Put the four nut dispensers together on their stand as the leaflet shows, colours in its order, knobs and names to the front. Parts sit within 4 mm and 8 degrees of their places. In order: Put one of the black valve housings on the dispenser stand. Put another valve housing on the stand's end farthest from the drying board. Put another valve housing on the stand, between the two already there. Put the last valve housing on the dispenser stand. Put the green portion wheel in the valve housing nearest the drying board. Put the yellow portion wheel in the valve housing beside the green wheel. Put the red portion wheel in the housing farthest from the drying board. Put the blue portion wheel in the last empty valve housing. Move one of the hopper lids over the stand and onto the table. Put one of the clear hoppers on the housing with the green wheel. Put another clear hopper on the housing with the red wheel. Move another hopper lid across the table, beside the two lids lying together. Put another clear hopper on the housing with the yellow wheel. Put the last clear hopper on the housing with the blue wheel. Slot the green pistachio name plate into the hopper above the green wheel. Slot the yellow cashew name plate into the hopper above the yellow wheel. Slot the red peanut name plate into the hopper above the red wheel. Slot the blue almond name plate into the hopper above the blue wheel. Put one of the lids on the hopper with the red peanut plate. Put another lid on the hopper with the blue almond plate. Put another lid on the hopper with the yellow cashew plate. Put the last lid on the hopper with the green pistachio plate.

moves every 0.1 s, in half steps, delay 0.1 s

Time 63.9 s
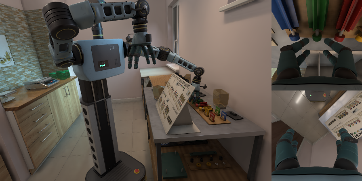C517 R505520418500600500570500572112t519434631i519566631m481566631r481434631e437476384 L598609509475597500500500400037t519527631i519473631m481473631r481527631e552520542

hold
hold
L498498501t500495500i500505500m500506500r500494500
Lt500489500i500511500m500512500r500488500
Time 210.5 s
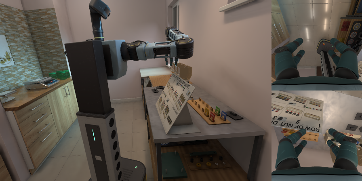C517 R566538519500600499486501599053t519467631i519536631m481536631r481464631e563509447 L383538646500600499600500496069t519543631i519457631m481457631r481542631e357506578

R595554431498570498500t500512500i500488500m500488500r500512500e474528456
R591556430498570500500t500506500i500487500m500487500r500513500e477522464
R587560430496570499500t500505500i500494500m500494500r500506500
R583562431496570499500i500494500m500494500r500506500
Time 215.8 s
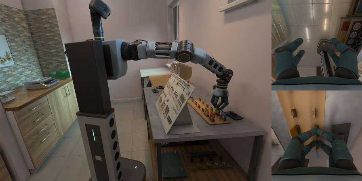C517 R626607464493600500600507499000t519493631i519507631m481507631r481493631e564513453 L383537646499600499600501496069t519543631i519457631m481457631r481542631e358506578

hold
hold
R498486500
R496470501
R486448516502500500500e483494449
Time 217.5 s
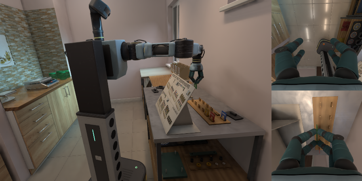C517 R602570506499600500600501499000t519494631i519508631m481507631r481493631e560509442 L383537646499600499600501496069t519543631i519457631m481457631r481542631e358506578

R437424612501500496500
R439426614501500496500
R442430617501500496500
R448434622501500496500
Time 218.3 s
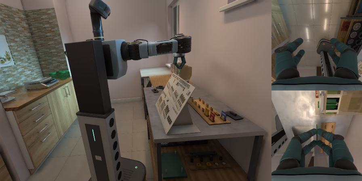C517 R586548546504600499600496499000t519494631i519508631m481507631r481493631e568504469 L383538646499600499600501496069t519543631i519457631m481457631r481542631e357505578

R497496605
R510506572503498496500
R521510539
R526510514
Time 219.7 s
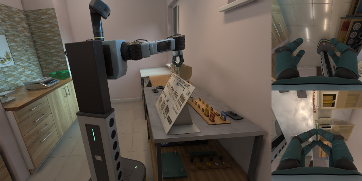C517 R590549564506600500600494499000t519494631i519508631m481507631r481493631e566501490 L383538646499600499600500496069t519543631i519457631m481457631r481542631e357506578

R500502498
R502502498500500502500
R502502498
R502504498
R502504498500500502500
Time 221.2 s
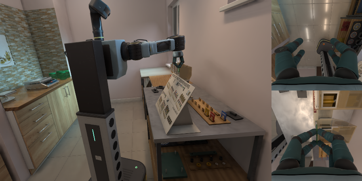C517 R590551564504600500600496499000t519494631i519508631m481508631r481493631e566502491 L383538646500600499600500496069t519543631i519457631m481457631r481542631e357506578

Rt500496500i500504500m500504500r500496500
Rt500493500i500506499m500506500r500494500
Ri500507500m500506500r500494500
Ri500505500m500503500r500496500
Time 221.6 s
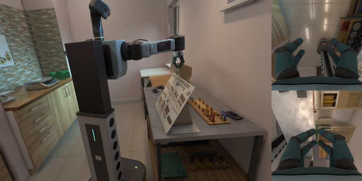C517 R590551564504600500600496499006t519489631i519511631m481511631r481489631e566502491 L383538646499600499600501496069t519543631i519457631m481457631r481542631e357506578

Ri500501500
Ri500499500
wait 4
R501500496
hold
hold
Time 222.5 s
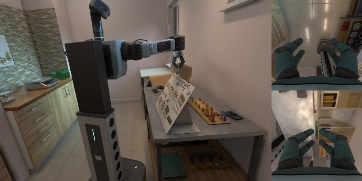C517 R590551564504600500600496499013t519485631i519515631m481514631r481485631e566502491 L383538646499600499600500496069t519543631i519457631m481457631r481542631e357506578

hold
hold
R498486498t500488500i500512500m500512500r500488500
R496474497498498498500t500478500i500523500m500523500r500477500
R489470494489486490500i500521500m500521500r500479500
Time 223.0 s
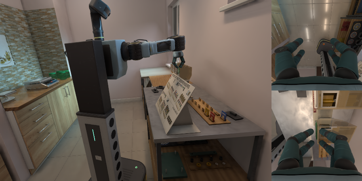C517 R591551564504600500600496499017t519483631i519516631m481516631r481484631e566502491 L383538646499600499600500496069t519543631i519457631m481457631r481542631e357506578

R481476491477472478500
R475486490468458467500
R471494490466450457500
R469500489469444451500t500499500e496490512
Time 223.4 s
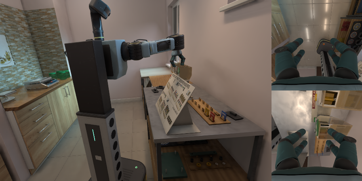C517 R589547563514599491598487513056t519464631i519536631m481536631r481464631e566500493 L383537646499600499600501496069t519543631i519457631m481457631r481542631e357506578

R469506487472444445500e498488502
R471510488478444444500
R474512486484444441500
R476516486493444440500
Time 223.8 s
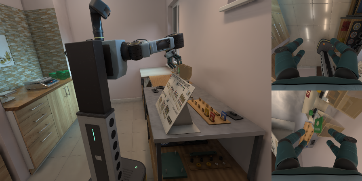C517 R585548561547587485581464546057t519463631i519537631m481537631r481463631e565499493 L383538646499600499600500496069t519543631i519457631m481457631r481542631e357506578

R476518484499442439500
R476522484507442440500
R474524482512444443500
R474526482518446448500
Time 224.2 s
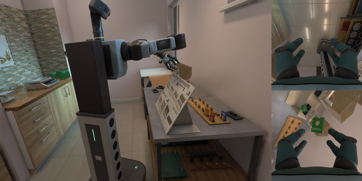C517 R582550560576565504546443568058t519463631i519537631m481537631r481463631e567501487 L383538646500600499600500496069t519543631i519457631m481457631r481542631e357506578

R476528482521452453500
R480526487519462466500
R483522489513476478500
R489514492
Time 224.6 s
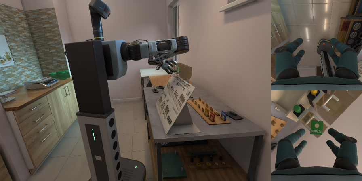C517 R578554558586541532508428569058t519463631i519537631m481537631r481463631e568506478 L383538646500600499600500496069t519543631i519457631m481457631r481542631e357506578

R495506495503494494500
hold
hold
hold
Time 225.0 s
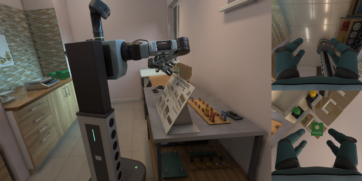C517 R577556558585535538501426567058t519463631i519537631m481537631r481463631e568507477 L383538647500600499600500496069t519543631i519457631m481457631r481542631e357506578

hold
hold
R508502501502502500500
R513506506
R523508509504502501500
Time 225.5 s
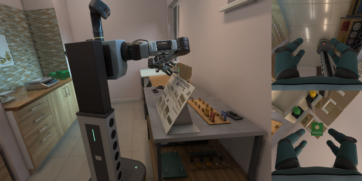C517 R577556558585535538501426567058t519463631i519537631m481537631r481463631e568507477 L383538646500600499600500496069t519543631i519457631m481457631r481542631e357506578

R527510512
R531510513504502501500
R531512513504500499500
R527510510506500499500
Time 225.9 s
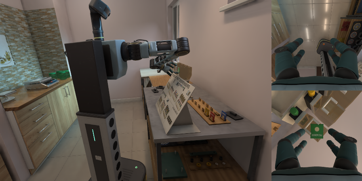C517 R581557560586535538502425566058t519463631i519537631m481537631r481463631e568508477 L383538646500600499600500496069t519543631i519457631m481457631r481542631e357506578

R525510510
R519506507504502501500
R514504504
hold
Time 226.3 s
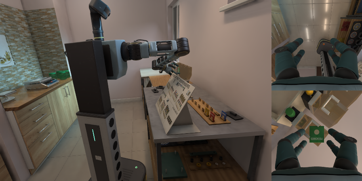C517 R586559562586533538502423564058t519463631i519537631m481537631r481463631e568508478 L383538646499600499600500496069t519543631i519457631m481457631r481542631e357506578

hold
R500500498
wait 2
R498500498500498500500t500511500i500489500m500489500r500511500
Rt500503500i500495500m500495500r500505500
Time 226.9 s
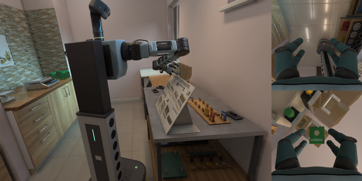C517 R587560562586533538502423563057t519463631i519537631m481537631r481463631e568508478 L383538646499600499600500496069t519543631i519457631m481457631r481542631e357506578

Rt500504500
Rt500505500i500495500m500495500r500505500
Rt500505500
Rt500505500i500495500r500505500
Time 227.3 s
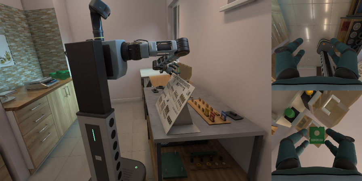C517 R586560562586533539502423563043t519471631i519530631m481530631r481470631e568508478 L383538646499600499600500496069t519543631i519457631m481457631r481542631e357506578

Rt500501499i500497499m500496499r500504499
Rt500503499i500493498m500491498r500509498
Rt500505498i500491497m500488497r500511497
Ri500492498
hold
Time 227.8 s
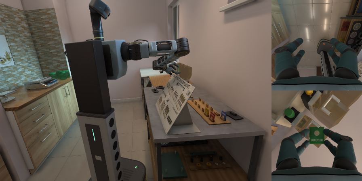C517 R586560562586533538502423563031t519475630i519522630m481529631r481472631e568508478 L383538646500600499600500496069t519543631i519457631m481457631r481542631e357506578

Rt500497502i500506502m500497500r500502500
hold
Rm500496500r500503500
Rr500504500
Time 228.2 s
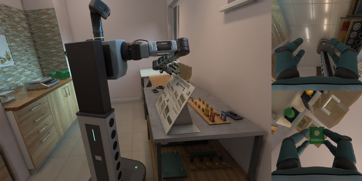C517 R586560562586533538502423563033t519475631i519524630m481529631r481471631e568508478 L383538646500600499600500496069t519543631i519457631m481457631r481542631e357506578

Rm500494500r500505500
Rr500506500
Rm500493499
R501498496498500500500
R501498496496498499500m500492498r500507499
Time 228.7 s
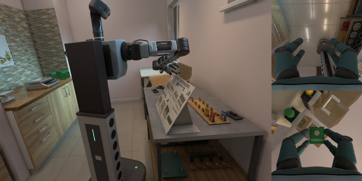C517 R586560562586533538502423563035t519474631i519525631m481529632r481471632e568508478 L383538646500600499600500496069t519543631i519457631m481457631r481542631e357506578

R501496496492498499500
R499496496492498499500m500492498r500508498
R499494496490500501500m500491498
R498494498490500501500r500509498
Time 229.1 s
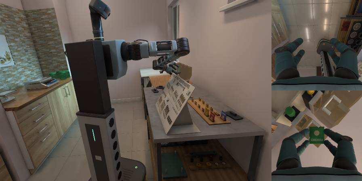C517 R586559562586534538501425566035t519474631i519525631m481528632r481471632e568508477 L383538646499600499600500496069t519543631i519457631m481457631r481542631e357506578

R498496498490500501500m500491498
R498496498488498500500r500510498
R501496496486498500500m500490498
R501496496484500500500r500511498
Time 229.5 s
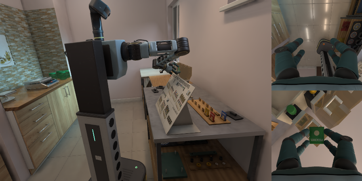C517 R586559562586537536501429570035t519474631i519525631m481528631r481471632e568508478 L383538646499600499600500496069t519543631i519457631m481457631r481542631e357506578

R500496498484500500500r500511497
R498496498484500500500m500489497r500512497
R498496498484500500500
R500496498484500500500m500488497r500512497
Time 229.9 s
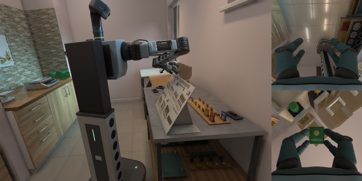C517 R586559562586540533501436577035t519474631i519525631m481528631r481472631e568507479 L383538646499600499600500496069t519543631i519457631m481457631r481542631e357506578

R500496498484500500500r500513497
R500498498484500500500
R500498498484500502500r500508498
R500496498484500502500
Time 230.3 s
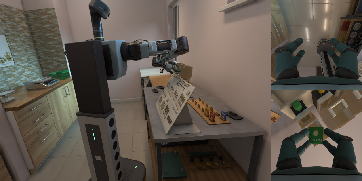C517 R586558561586543529500443582035t519474631i519525631m481525630r481476631e568506480 L383538646500600499600500496069t519543631i519457631m481457631r481542631e357506578

R500494498484500500500m500492499
R500494498484500500500r500507498e498488516
R498494498484500500500m500493499
R498496498484500500500
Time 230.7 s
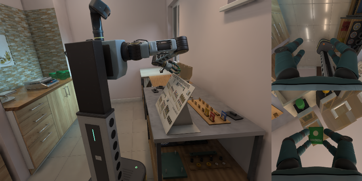C517 R586558561585546525501451587035t519474631i519525631m481525631r481476631e568505482 L383538646499600499600500496069t519543631i519457631m481457631r481542631e357506578

R500494498484500500500r500506499
R500496498484502500500m500494499
R500494498486500500500
R498496500486500500500r500506499
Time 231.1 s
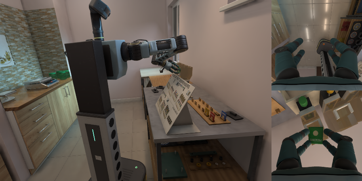C517 R586557561586548521501459591035t519474631i519525631m481524631r481475631e568504484 L383538646499600499600500496069t519543631i519457631m481457631r481542631e357506578

R500496500488500500500m500495499r500505499
R500498500488500500500
R500496500488500500500m500496499
R500496498488500500500r500504499
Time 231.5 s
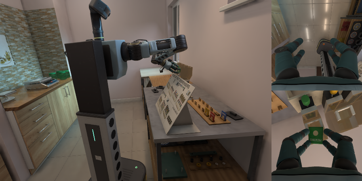C517 R586557562585549517501467594035t519474631i519525631m481524631r481475631e567503486 L383538646499600499600500496069t519543631i519457631m481457631r481542631e357506578

R500496498488500500500
R500498498490500501500m500497499
R500498500490500501500
R500500500490500501500r500503499
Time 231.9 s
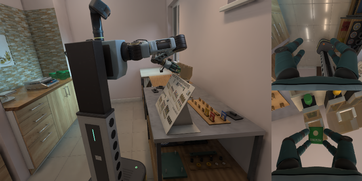C517 R586556562585550513501473596035t519474631i519525631m481524631r481475631e567503487 L383538646500600499600500496069t519543631i519457631m481457631r481542631e357506578

R500498500490500501500m500497499
R500500500490500501500m500498499
R500498500492500501500r500502499
Rm500498500
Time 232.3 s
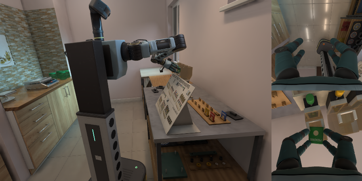C517 R586556562585551510501479598035t519474631i519525631m481525631r481476631e567502489 L383538646500600499600500496069t519543631i519457631m481457631r481542631e357506578

Rm500498500
Rr500501500
Rm500498500
hold
Rm500499500r500501500
R501498496r500501500
R501496496r500500501
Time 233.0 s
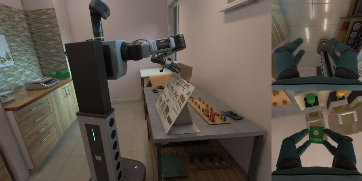C517 R586556562585552509501481598035t519474631i519525631m481525631r481475631e566502490 L383538646500600499600500496069t519543631i519457631m481457631r481542631e357506578

hold
R499494496
Rm500499500r500499500
Rm500500501
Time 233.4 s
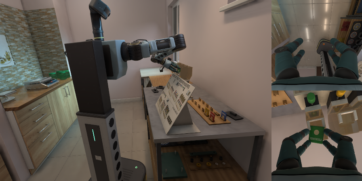C517 R586556562585552509501481598035t519474631i519525631m481525631r481475632e566502489 L383538646500600499600500496069t519543631i519457631m481457631r481542631e357506578

Rm500501500
hold
hold
Rr500500499
R496498497
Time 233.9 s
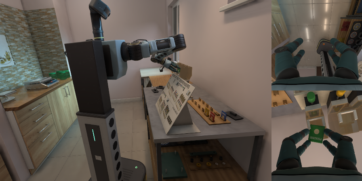C517 R586556562585552509501481598035t519474631i519525631m481526631r481474631e566502489 L383538646500600499600500496069t519543631i519457631m481457631r481542631e357506578

R494498499
R492496499t500494500i500506500m500506500r500494500
R490496499
R488496498i500506500
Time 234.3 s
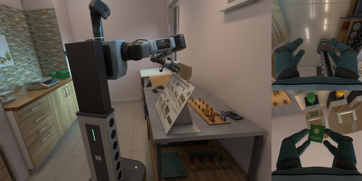C517 R585555562585552509501481598040t519472631i519528631m481528631r481472631e566502490 L383538646499600499600500496069t519543631i519457631m481457631r481542631e357506578

R488498498t500493500i500508500m500508500r500492500
R490500497
R492500497
hold
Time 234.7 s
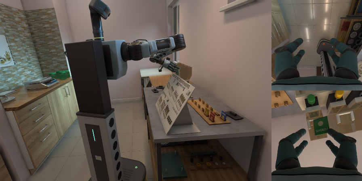C517 R584555562585552509501481598055t519464631i519535631m481535631r481465631e566502490 L383538646500600499600500496069t519543631i519457631m481457631r481542631e357506578

R496498497
hold
hold
hold
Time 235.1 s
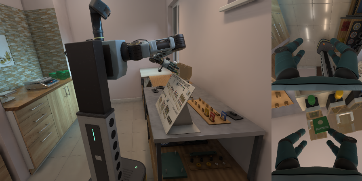C517 R583555562585552509501481598057t519463631i519536631m481537631r481463631e566502490 L383538646500600499600500496069t519543631i519457631m481457631r481542631e357506578

hold
hold
hold
hold
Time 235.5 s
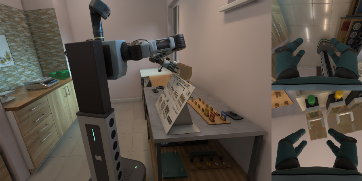C517 R583555562585552509501481598057t519463631i519536631m481537631r481463631e566502491 L383538646500600499600500496069t519543631i519457631m481457631r481542631e357506578

hold
hold
hold
hold
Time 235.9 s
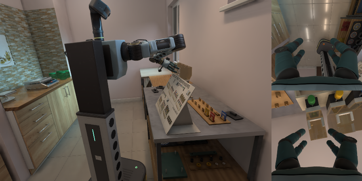C517 R583555562585552509501481598057t519463631i519536631m481537631r481463631e566502490 L383538646500600499600500496069t519543631i519457631m481457631r481542631e357506578

hold
R493496491499502504500t500507500i500493500m500493500r500507500
R487490480499506508500t500512500i500488500m500488500r500512500
R475482464497512520500t500512500i500488500m500488500r500512500e502488484
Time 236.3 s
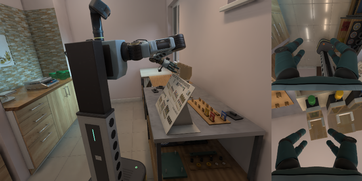C517 R583555562585553509501481598051t519467631i519534631m481534631r481466631e566502490 L383538646499600499600500496069t519543631i519457631m481457631r481542631e357506578

R463476446495518534500t500503499i500495499m500495499r500505499e504484470
R455468435497524546500t500511497i500483496m500483496r500517496
R450464426498528556500t500503499i500496499m500496499r500503499
R448462426501532563500t500511497i500485496m500485496r500514496
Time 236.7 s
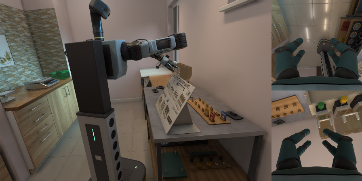C517 R577551553574567500514484598026t519478630i519521629m481521630r481479629e567500485 L383538646500600499600500496069t519543631i519457631m481457631r481542631e357506578

R449464424503532565500t500497501i500505502m500504502r500496502
R449466424507534566500i500505502
R449468424511534566500
R449468422513534565500t500498501
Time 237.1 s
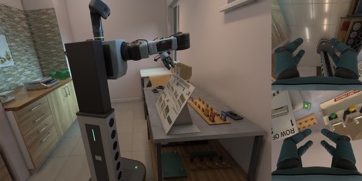C517 R567546541545589492536491593026t519478630i519521630m481520630r481479630e568500474 L383538646500600499600500496069t519543631i519457631m481457631r481542631e357506578

R447470419515532563500
R447474419516530555500
R450482424515526547500
R459494437511518532500
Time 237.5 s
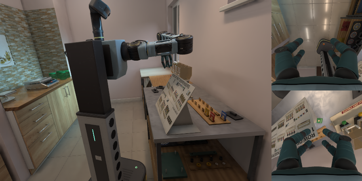C517 R558542528512599496553497585029t519477631i519523631m481523631r481477631e566504459 L383538646500600499600500496069t519543631i519457631m481457631r481542631e357506578

R468502455
R479504475
hold
hold
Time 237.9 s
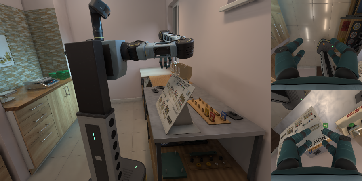C517 R553542522502600500558499581029t519477631i519523631m481523631r481477631e563509449 L383537646499600499600500496069t519543631i519457631m481457631r481542631e358506578

R498500498500500502500
hold
hold
B500500498
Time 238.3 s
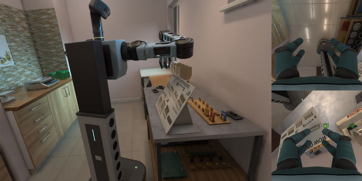C517 R553542521501600499558500581029t519477631i519523631m481523631r481477631e563509449 L383538646499600499600500496069t519543631i519457631m481457631r481542631e357506578

B502502493
B504504484
B507507475
B509509466
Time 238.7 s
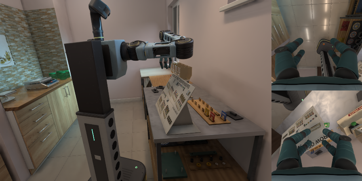C517 R554542519500600500561500579029t519477631i519523631m481523631r481477631e562509447 L388537649500600499600500493069t519543631i519457631m481457631r481542631e359506581

B511511459
B513513451
B515514444
B516516437
